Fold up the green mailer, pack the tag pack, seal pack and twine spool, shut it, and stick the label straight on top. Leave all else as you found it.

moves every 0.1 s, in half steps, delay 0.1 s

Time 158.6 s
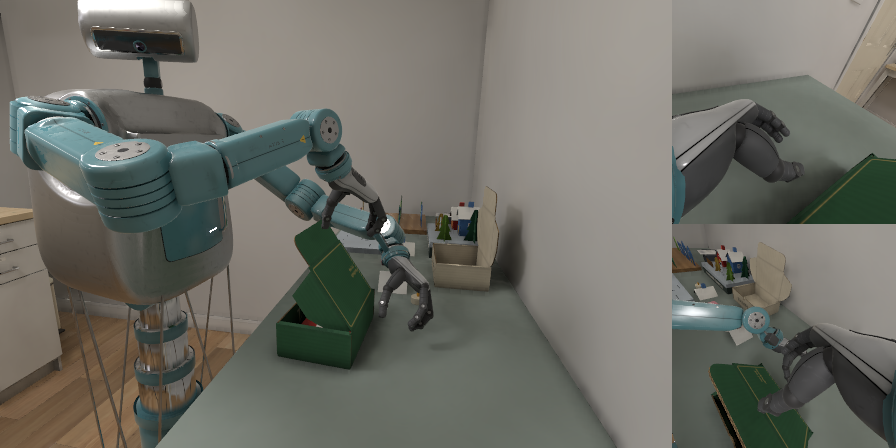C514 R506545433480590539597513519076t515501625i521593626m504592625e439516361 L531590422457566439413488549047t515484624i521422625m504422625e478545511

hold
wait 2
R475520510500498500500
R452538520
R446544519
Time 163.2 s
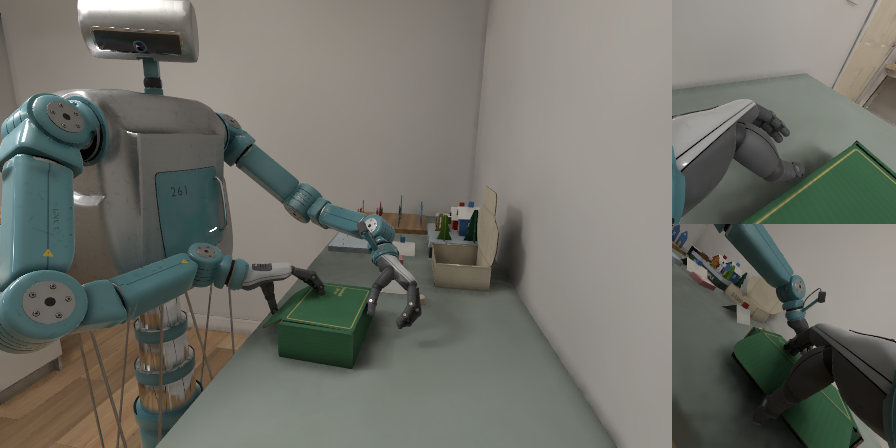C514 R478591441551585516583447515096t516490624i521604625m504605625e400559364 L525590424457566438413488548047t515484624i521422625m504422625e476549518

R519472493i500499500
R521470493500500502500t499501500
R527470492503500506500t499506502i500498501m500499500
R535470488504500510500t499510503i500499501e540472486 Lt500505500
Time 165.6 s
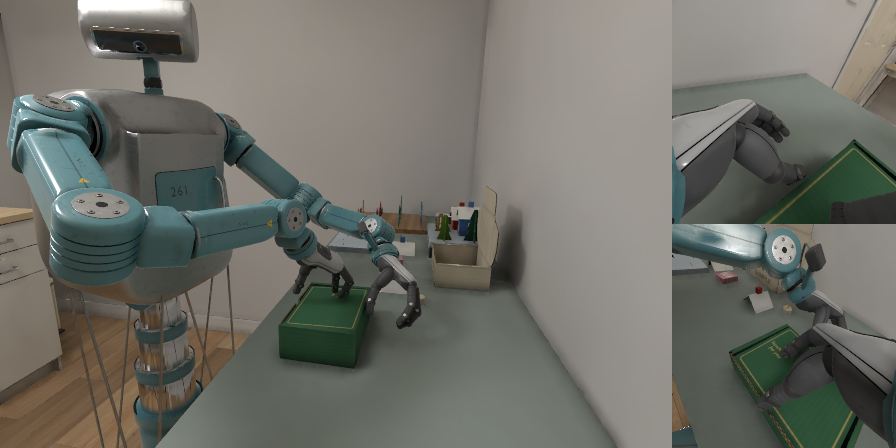C514 R490581437478589539596513525073t516505627i520589628m505597624e428531357 L525590424457566438413488548049t516487624i521422625m504422625e476549518

Rt500505500i500498499m499495501
Rt500506500i500496500m499494501
R500500500500500500500t500506500i500496500
Rt500506500i500496500m499493501
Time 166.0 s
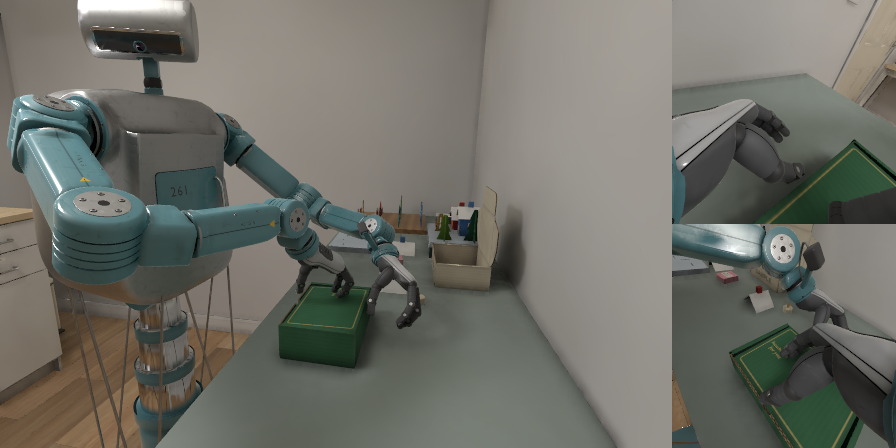C514 R490581438477589540596514525067t516509627i520587627m505596625e429531357 L525590424457566438413488548047t515485624i521422625m504422625e476549518

Rt500506499i500496500m499494500
Rt500505499i500496500m500495500
Rt500505498i500496499m500496499
Rt500506498i500494499m500494500
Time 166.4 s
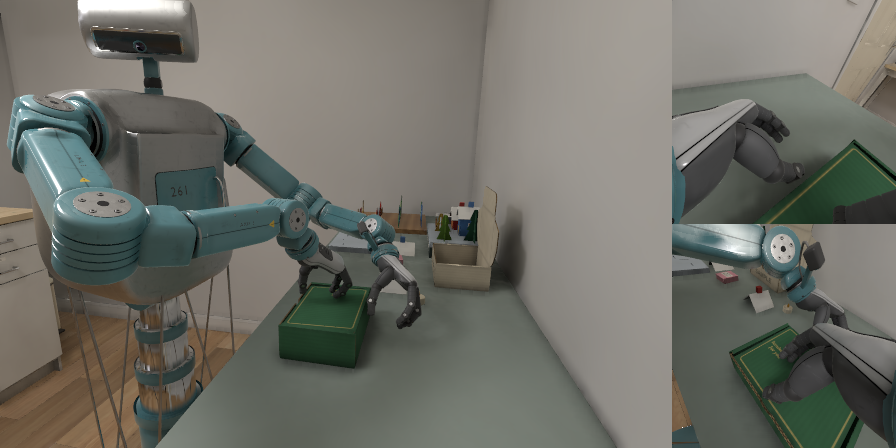C514 R490581437477589540596514525052t516517626i520582627m504587625e429531357 L525590424457566438413488548047t515485624i521422625m504422625e476549518

R500502500500500502500t499490498i501504498m500499500
R498506500501500504500t499485499i501509499m500503500
R496506501499500504500
Rm500505501
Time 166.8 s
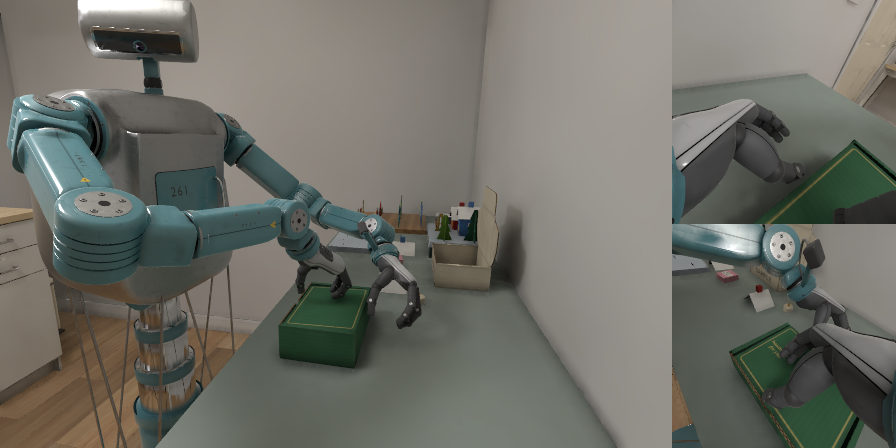C514 R490582437476588540596515525060t515510624i521585625m504585624e429531358 L525590424457566438413488548047t515485624i521422625m504422625e476549518

R498506500500500502500m500505501
hold
Rm499506501
R498506502
Rm499507501
hold
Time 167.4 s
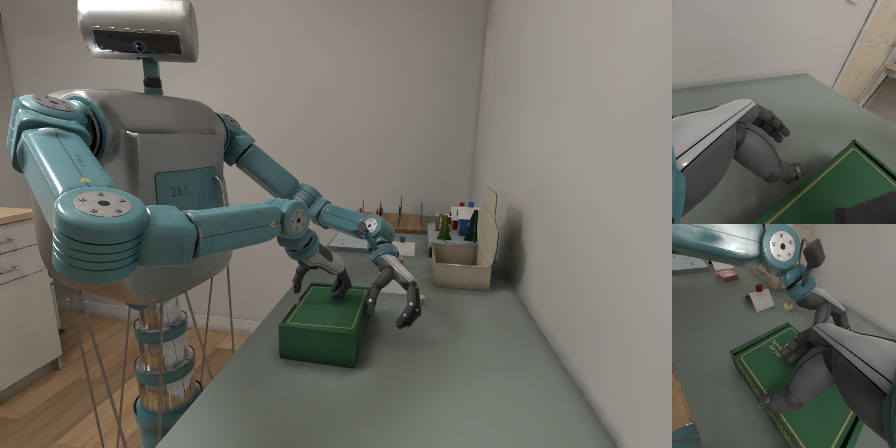C514 R489581437476588540596515524067t515505624i521588625m504586624e429531358 L525590424457566438413488548047t515485624i521422625m504422625e476549518

Rm499508502
Rt500501500
R500512500501498504500
R500514500
Rm500509501
hold
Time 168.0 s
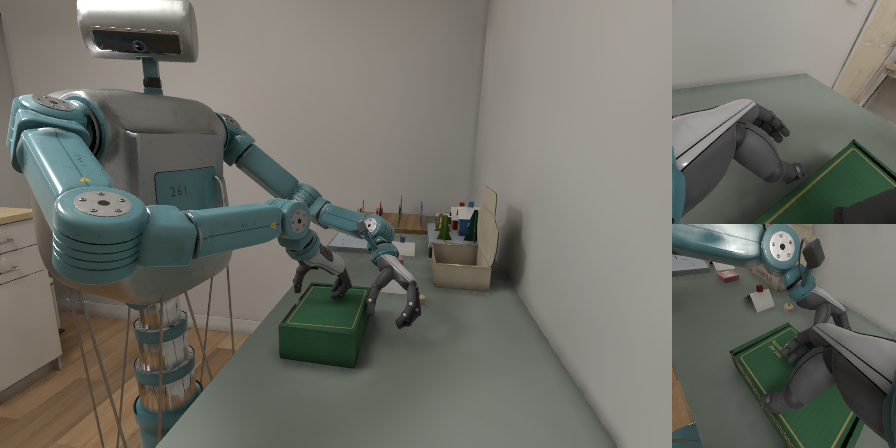C514 R490582437475588540596515525066t515506624i521588625m505585625e429531358 L525590424457566438413488548047t515485624i521422625m504422625e476549518

Rm499511502
hold
Rm499512502
R498514502m499513502
hold
Rm498514501
R498504502 L509492505
R498484502m498515501 L522474513
R500460502m498514501 L532460533501500496500
R500440502m500500501 L531458566508496487500
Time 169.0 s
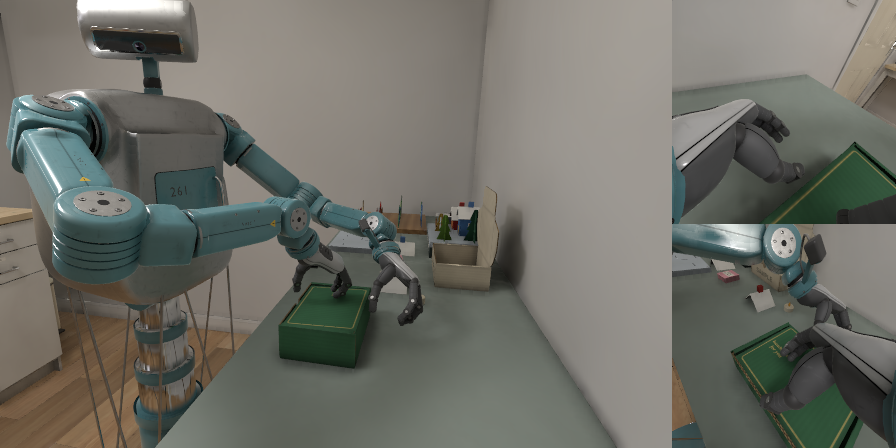C514 R489580437475588540595516525071t515506624i521588625m503595626e429530358 L527587425457566438413488548047t515485624i521422625m504422625e477548519

R498444486495496497500t500506500i500494500m501496499 L528460591513494480500
R499470456488490490500t500512500i500489500m502491499 L526464601515494479500
R501494429483484484500t500512500i500488500m501491499 L526464601515494479500
R501502419481482483500t500504500i500495500m500488500 L526464599515494479500
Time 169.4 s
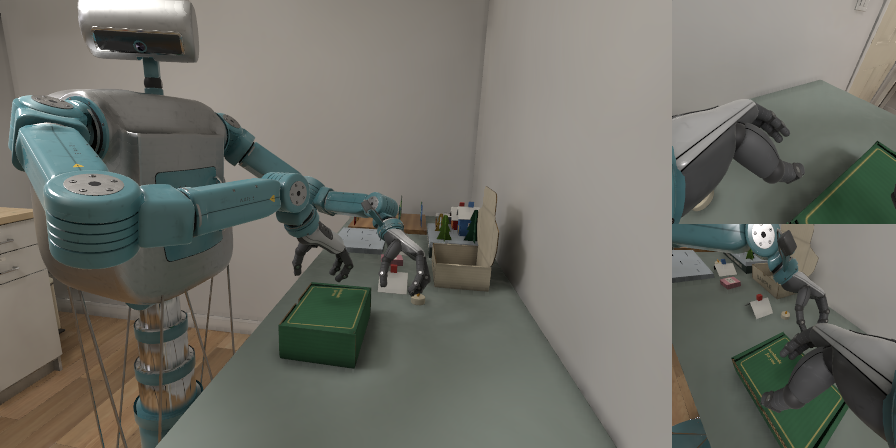C514 R489570433476590535595514528063t515510624i521583625m504594625e429525354 L534579443468575442410496544047t515485624i521422625m504422625e478544534

R501502419481482483500t500502500i500496500m500488500e468476465 L528462599515496479500
R502502421481482483500t500502500i500498500m500488500e466476467 L528464599515496477500e491466572
R502502421481482483500t500501500m500501500 L528464599515494477500
R500502421479482481500t501508499i500494499m500501499 L526464599515494479500
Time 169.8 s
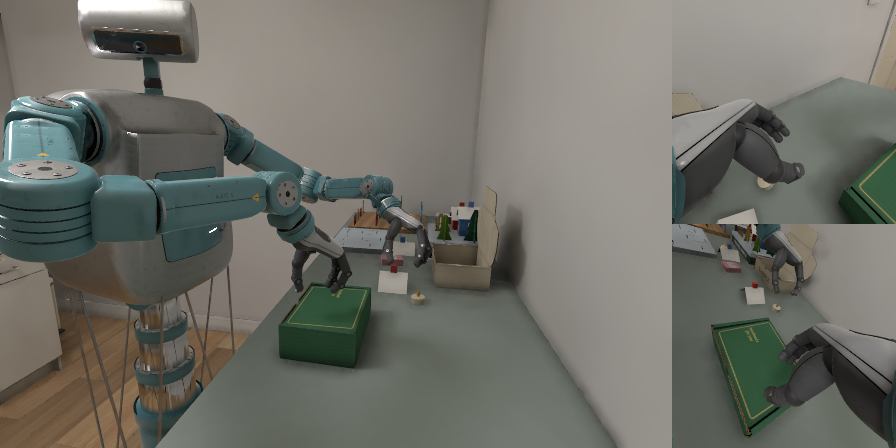C514 R490571415485597520592507539046t515517624i521576625m504580625e422520347 L541571464484585450409506540047t515485624i521422625m504422625e476539550

R499504429479482481500t500501500i500500501m500496500 L526466599515494479500
R500502445481482483500t500504500i500497500m500495500 L528464599515494479500
R501502465484484486500t500498500i500503500m500499500 L528464599515494479500
R499500484m500498500 L528464599515494477500
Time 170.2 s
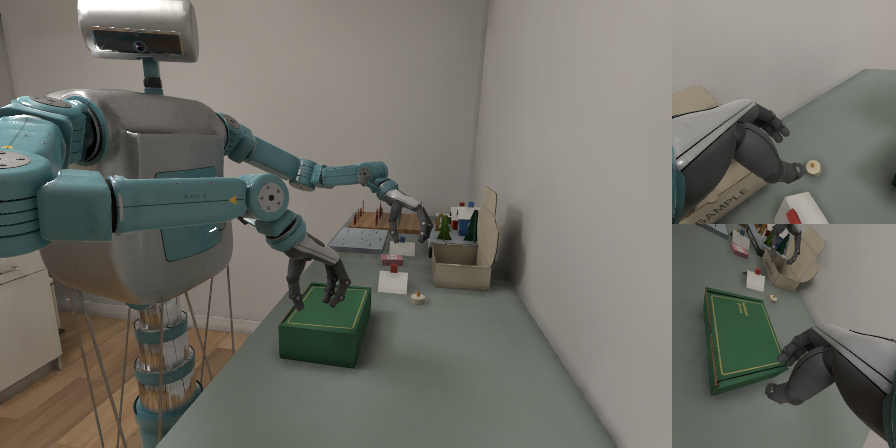C514 R490572400496600504587501550040t515520624i521574626m504577625e414518342 L547564486500591460409517537047t515485624i521422625m504422625e472532564

Rt500498500 L526466599515494477500
L526466599515494477500
L528466599515494479500
L528466599515494479500
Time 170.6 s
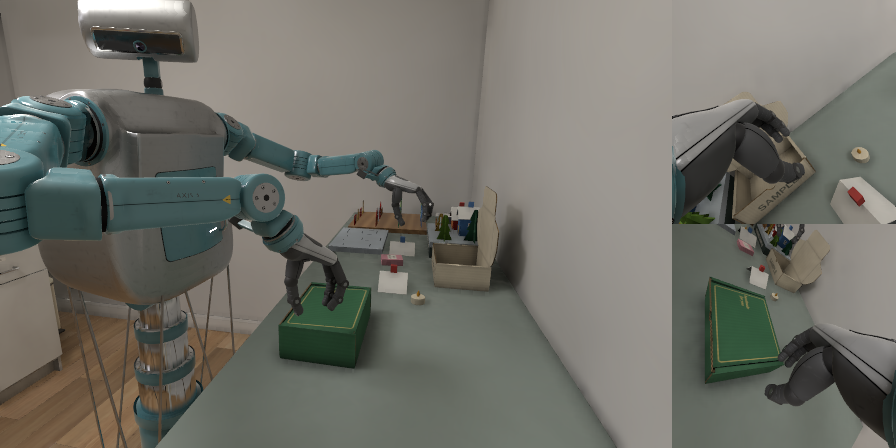C514 R490572398499600500585501553041t515519624i521575625m504576625e413517341 L554556508517594470411528535047t515485624i521422625m504422625e466525574

L524470589515494477500
L519476570515494477500
L511484545513496482500
L505494519
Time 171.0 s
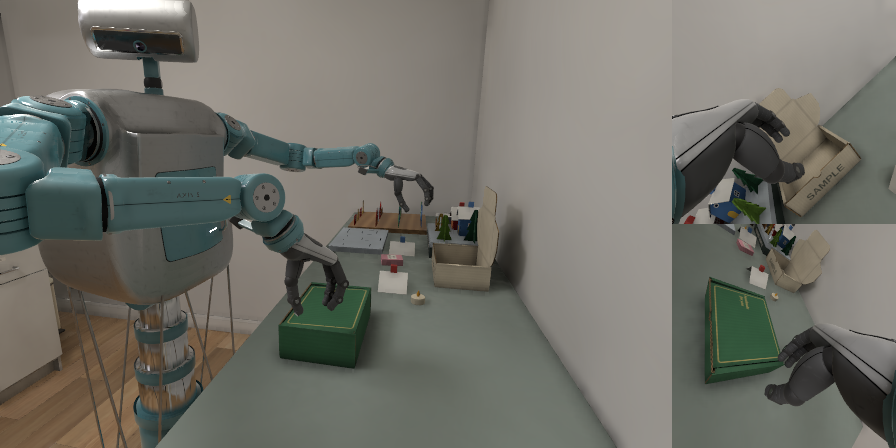C514 R490571398499600500585501553041t515519624i521575625m504575625e413517341 L560550527534592481415538535047t515485624i521422625m504422625e461519581

hold
hold
hold
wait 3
B500501500
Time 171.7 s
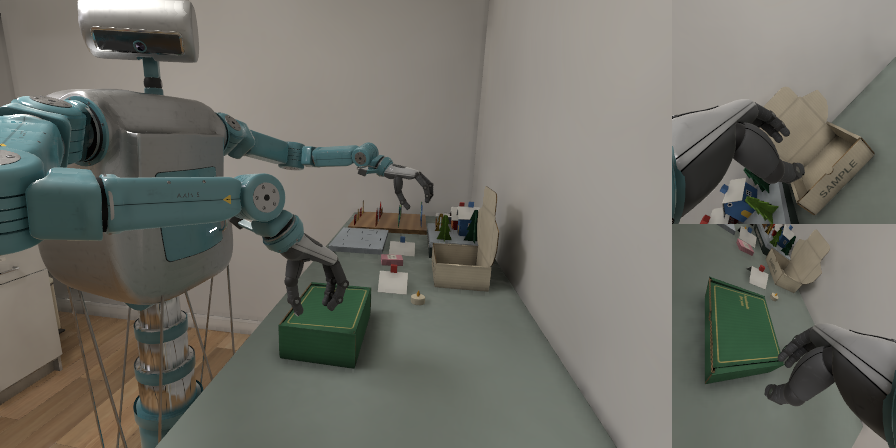C514 R490572398499600500585501553041t515519624i521575625m504575625e413517341 L561549529537591484416541536047t515485624i521422625m504422625e460518582

B501507501
B502514502
B503522502
B504530503
